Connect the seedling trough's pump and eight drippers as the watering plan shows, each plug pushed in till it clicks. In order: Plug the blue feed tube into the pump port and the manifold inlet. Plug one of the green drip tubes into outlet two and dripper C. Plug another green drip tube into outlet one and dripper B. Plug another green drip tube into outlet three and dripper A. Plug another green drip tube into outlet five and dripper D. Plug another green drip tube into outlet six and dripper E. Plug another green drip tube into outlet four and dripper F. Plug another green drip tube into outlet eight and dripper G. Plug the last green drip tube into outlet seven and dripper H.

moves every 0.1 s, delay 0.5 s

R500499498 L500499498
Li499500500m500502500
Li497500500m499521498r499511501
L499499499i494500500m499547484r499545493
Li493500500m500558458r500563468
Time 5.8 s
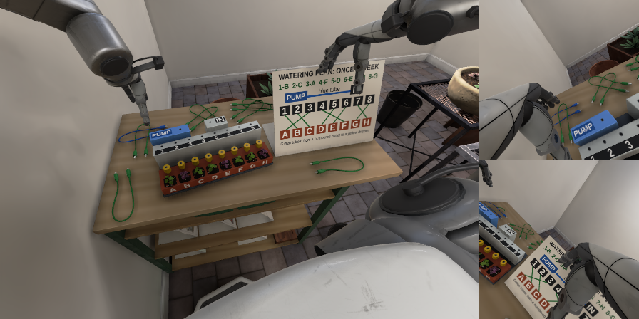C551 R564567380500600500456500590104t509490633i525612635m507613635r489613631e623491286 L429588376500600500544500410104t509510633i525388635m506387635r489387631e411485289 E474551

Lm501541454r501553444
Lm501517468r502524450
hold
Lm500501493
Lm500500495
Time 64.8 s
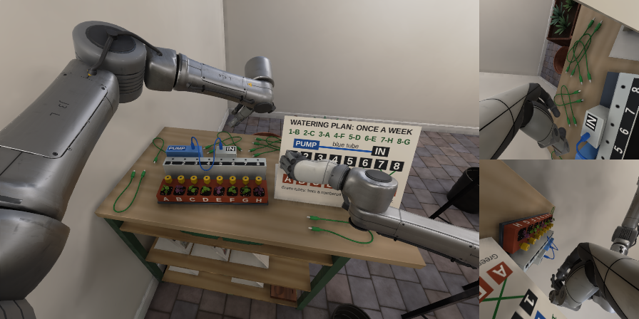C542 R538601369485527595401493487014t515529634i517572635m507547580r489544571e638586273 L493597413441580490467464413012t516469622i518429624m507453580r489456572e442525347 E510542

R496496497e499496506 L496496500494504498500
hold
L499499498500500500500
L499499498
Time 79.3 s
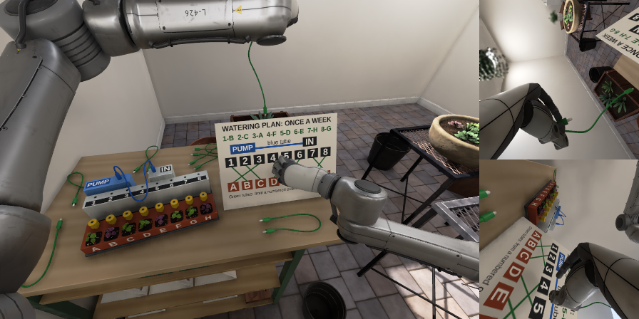C542 R533603365491536593401484497014t515529634i517572635m507547580r489544571e635591274 L514522411460550577411500454000t518461622i519440623m507451567r489453559e429514342 E510542

Lt501486494
Lt501486494
Lt501486494
Lt501486494
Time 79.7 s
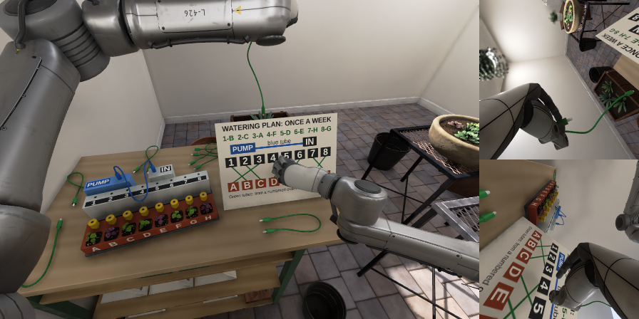C542 R533603365491536593401484497014t515529634i517572635m507547580r489544571e635591274 L514522411460550577411500454000t518461622i519440623m507451567r489454560e428514342 E510542

Lt501486494
Lt501486494
Lt501486494
Lt501486494
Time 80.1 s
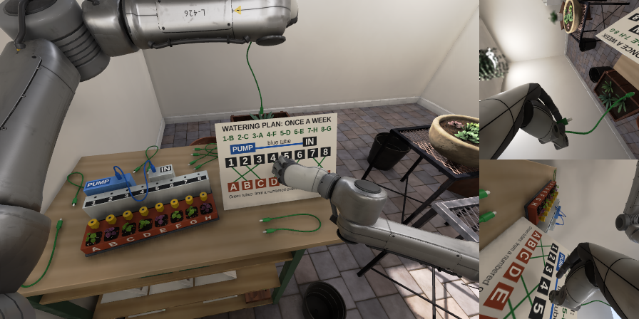C542 R533603365491536593401484497014t515529634i517572635m507547580r489544571e635591274 L514522411460550577411500453000t518461622i519440623m507451567r489454560e428514342 E510542

Lt501486494
Lt501486494
Lt501486494 B500500501
Lt501486494 B499500508
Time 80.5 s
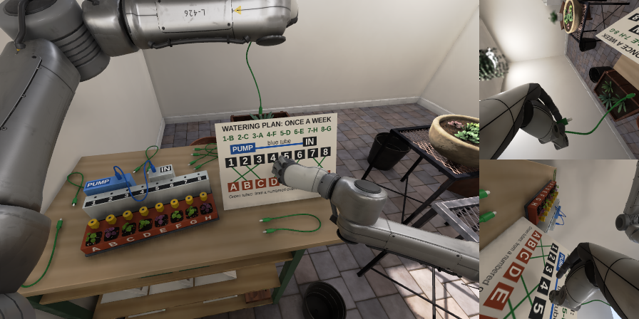C542 R533603365491536593401484497014t515529634i517572635m507547580r489544571e635591274 L514522411460550577411500453000t518461622i519440623m507451567r489454560e428514342 E510542

Lt501486494 B496500520
Lt501486494 B494500533
Lt501486494 B492500545
Lt501486494 B490500556
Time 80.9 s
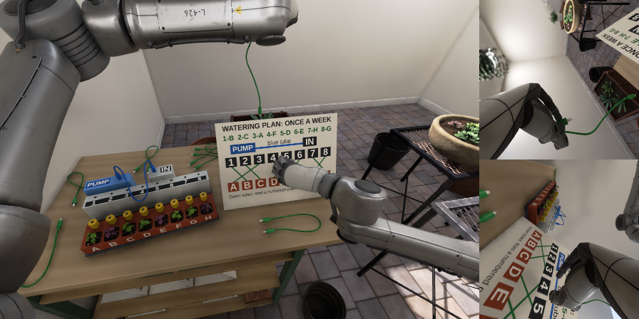C542 R533603365491536593401484497014t515529634i517572635m507547580r489544571e635591274 L514522411460550577411500453000t518461622i519440623m507451567r489454560e428514342 E510542

Lt501486494 B488499566
Lt501486494 B487499573
Lt501486494 B487499578
Lt501486494 B486499580
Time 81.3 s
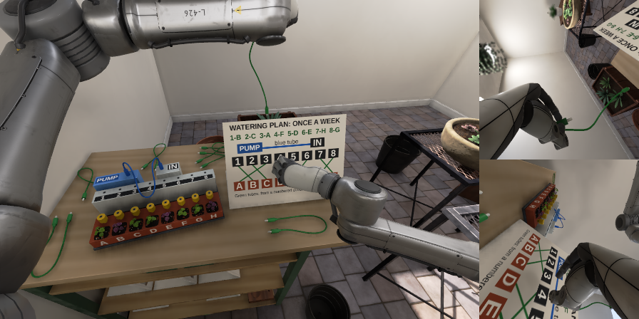C542 R532603365491536593401484497014t515529634i517572635m507547580r489544571e635591274 L514523411459550577412500453000t518461622i519440623m507451567r489454560e428514342 E510542

Lt501486494 B486499581
Lt501486494 B486500579
Lt501486494 B487500575
Lt501486494 B488499568
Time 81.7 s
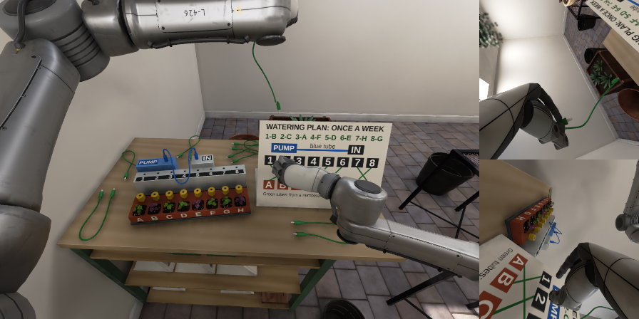C542 R533603365491536593401484497014t515529634i517572635m507547580r489544571e635591274 L514522411460550577412500453000t518461622i519440623m507451567r489454560e428514342 E510542

Lt501486494 B490499559
L501499499t501486494 B491500549
Lt501486494 B493500537
Lt501486494 B496500525
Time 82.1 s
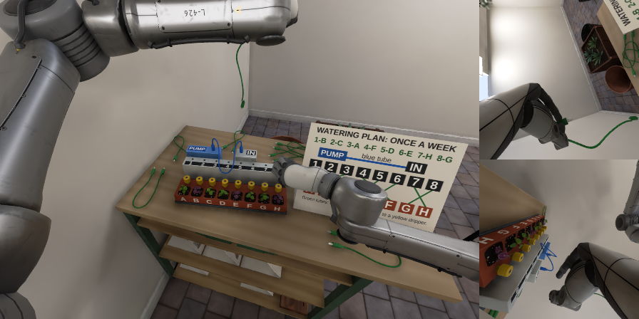C542 R533603365491536593401484497014t515529634i517572635m507547580r489544571e635591274 L514522411460550577411500453000t518461622i519440623m507451567r489454560e428514342 E510542

Lt501486494 B498500512
Lt501486494
Lt501486494
Lt501486494
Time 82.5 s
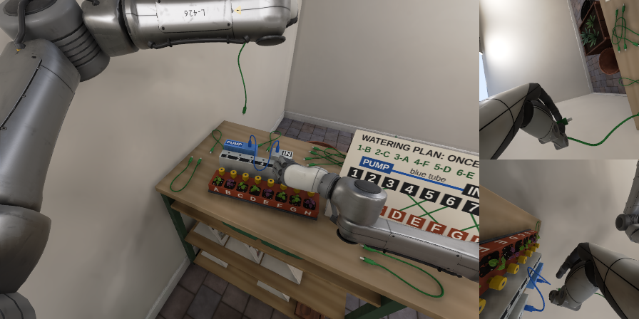C542 R533603365492536593401484497014t515529634i517572635m507547580r489544571e635591274 L514522411460550577411500454000t518461622i519440623m507451567r489454560e429514343 E510542

Lt501486494
Lt501486494
Lt501486494
Lt501486494
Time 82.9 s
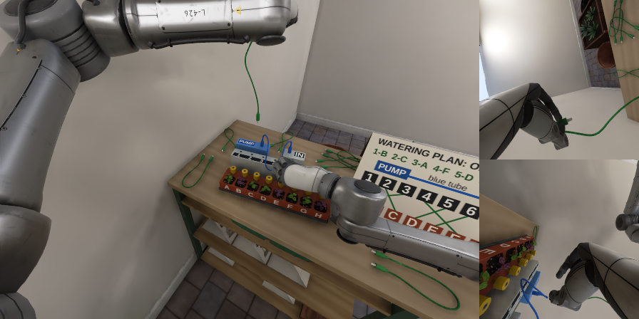C542 R533603365492536593401484497014t515529634i517572635m507547580r489544571e635591274 L514523411460550577411500454000t518461622i519440623m507451567r489454560e429514342 E510542

Lt501486494
Lt501486494
Lt501486494
Lt501486494
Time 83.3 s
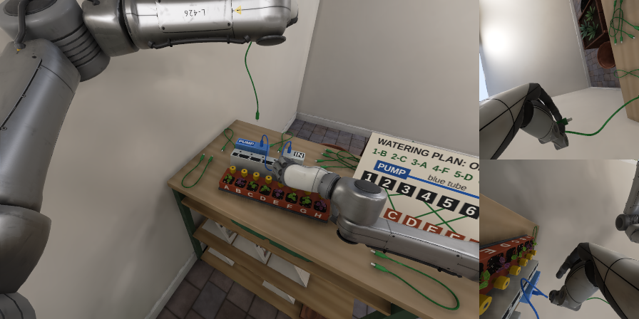C542 R533603365491536593401484497014t515529634i517572635m507547580r489544571e635591274 L514522411460550577411500453000t518461622i519440623m507451567r489454560e429514342 E510542

Lt501486494
Lt501486494
Lt501486494
Lt501486494
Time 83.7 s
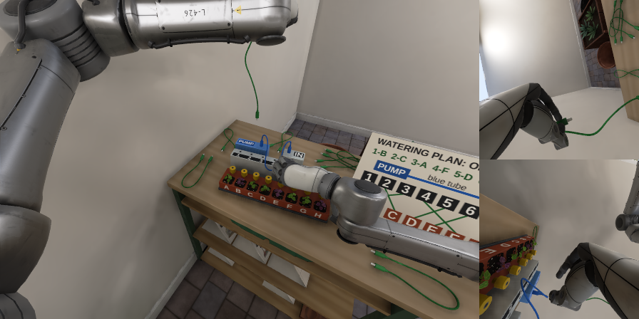C542 R533603365491536593401484497014t515529634i517572635m507547580r489544571e635591274 L514522411460550577411500453000t518461622i519440623m507451567r489454560e428514342 E510542

Lt501486494
Lt501486494
Lt501486494
Lt501486494
